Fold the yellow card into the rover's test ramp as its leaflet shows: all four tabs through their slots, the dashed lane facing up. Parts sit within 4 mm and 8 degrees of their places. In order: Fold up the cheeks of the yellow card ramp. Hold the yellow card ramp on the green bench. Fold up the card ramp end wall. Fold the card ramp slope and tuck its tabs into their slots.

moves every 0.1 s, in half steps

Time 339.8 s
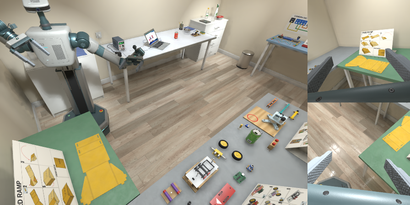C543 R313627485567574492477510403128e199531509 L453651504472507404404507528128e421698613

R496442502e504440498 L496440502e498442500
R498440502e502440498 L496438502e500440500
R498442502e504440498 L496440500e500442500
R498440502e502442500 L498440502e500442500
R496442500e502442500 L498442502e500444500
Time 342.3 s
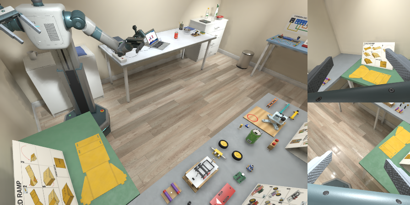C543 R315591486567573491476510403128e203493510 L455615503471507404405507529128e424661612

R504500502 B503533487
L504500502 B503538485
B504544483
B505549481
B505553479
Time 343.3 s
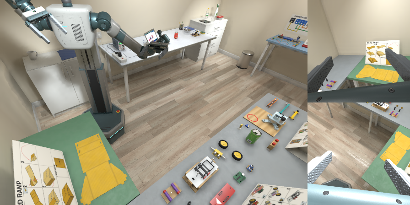C543 R355591488565574481462510408128e247493529 L496615485458507410410507543128e480661597

B506568473
B507569473
B507569473
B507567473
B506565474
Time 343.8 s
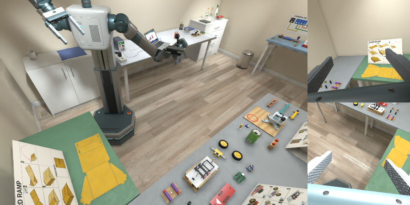C543 R382591487563574475453510412128e278493538 L522615470449507414414507551128e517661583

B506563475
B506560477
B506556478
B505552479
B504547481
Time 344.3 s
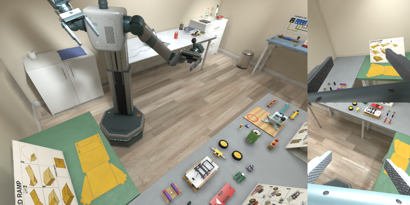C543 R404591483561574470446510416128e305493543 L542615454442507419419507558128e547661568

B504542484
B503536486
B503530488
B502524490
B502518493
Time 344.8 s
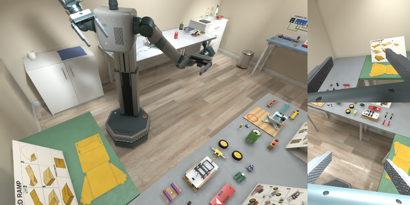C543 R417591480559574467442510419128e321493545 L554615445438507422422507562128e564661558

B501511496
hold
B501504498
B504510494
B508519490
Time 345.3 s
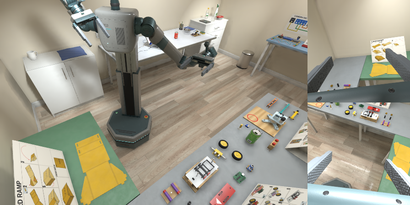C543 R419591480559573466441510420128e325493545 L555614442437507423423507563128e568661555

B512526487
B515533484
B518539480
B520545477
B523550474
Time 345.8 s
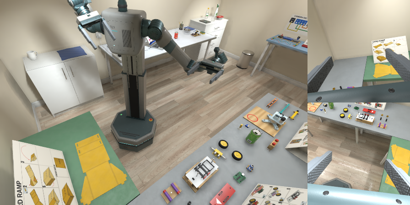C543 R431591469556574463436510424128e340493541 L564615423432507427427507568128e583661535

B525555472
B527559469
B529562468
B530564467
B531566466
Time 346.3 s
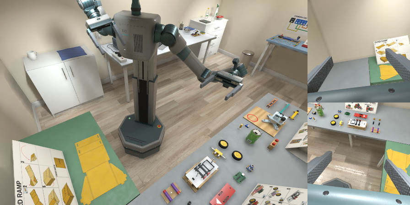C543 R447591451552574456428510431128e365493532 L574615390425507435435507576128e606661500

B531567465
B532567465
B531566466
B530564467
B528562468
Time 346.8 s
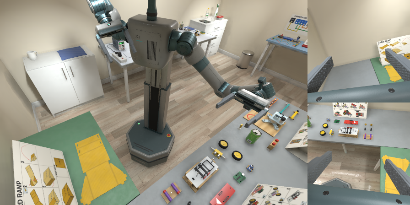C543 R463591428546574450420510441128e391493519 L582615352417507445445507583128e626661457

B527558470
B525554472
B523549475
B520544477
B517538480
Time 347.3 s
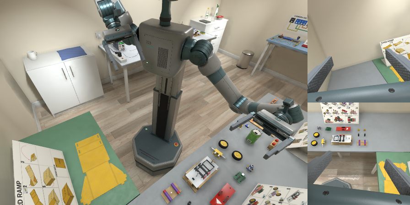C543 R473591409541574446415510449128e410493507 L584615321412507453453507588128e639661422

B514531484
B511524488
B508517491
B504510495
hold
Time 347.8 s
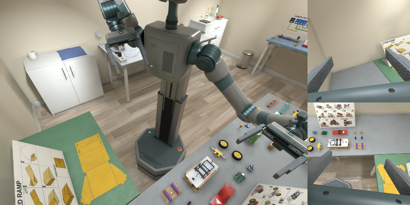C543 R477591400539574445413510453128e418493501 L584615308410507457457507590128e643661406

hold
hold
hold
hold
hold
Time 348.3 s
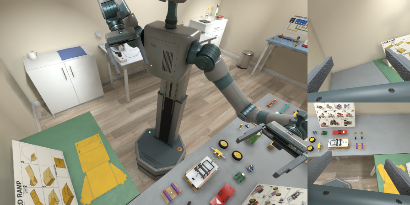C543 R477591401539574444413510452128e419493501 L584615309410507457457507590128e643661406

hold
hold
hold
hold
R502498502500500498500
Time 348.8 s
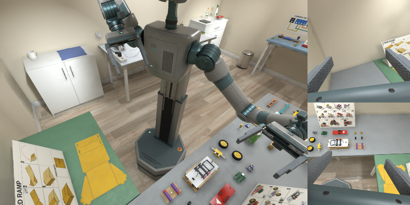C543 R477591401539574444413510452128e419493501 L584615309410507457457507590128e643661406

R508498497501502494500
R515496492503506488500
R523494489504508481500
R529490487503512473500
R536488482504514467500
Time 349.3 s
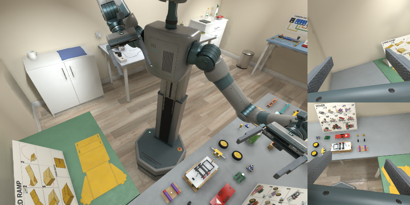C543 R480590399543571444412518456128e416494498 L584615309410507457457507590128e643661406

R540484477508518461500
R545480473511520454500
R547476469512524448500
R546472465514526444500
R544470461517530438500
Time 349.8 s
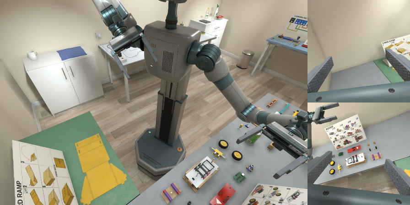C543 R489587393554561442416546471128e408500489 L584615309410507457457507590128e643661406

R540466459521532433500
R535464456524536429500
R527462451528538426500
R516462448532540424500
R506464445535542422500
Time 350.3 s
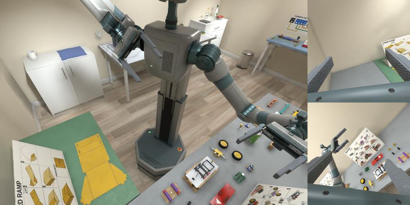C543 R495580383564543436443582499128e396512477 L584615309410507457457507590128e643661406

R494468444537544419500
R482474444541546419500
R471482443543546419500e434612447
R461490444545548418500e436618451
R452500447547548420500e439622457
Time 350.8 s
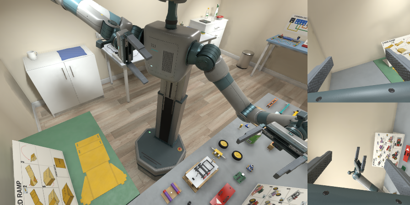C543 R493576371562528427497594534128e384530467 L584615309410507457457507590128e643661406

R444512450548546422500
R438522455548546424500e448618472
R435532461548544428500e457616477
R432540467548544430500e462612484
R433546473549542434500e467606490
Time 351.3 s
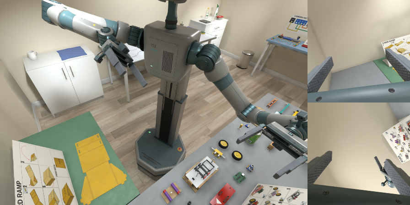C543 R481580362551525418553566553128e375552461 L584615309410507457457507590128e643661406

R433552479547540438500e473602493
R438554485546536442500e477596497
R443556490542534447500e480590500
R447556496539532453500e484580502
R454554501535528458500e488574503
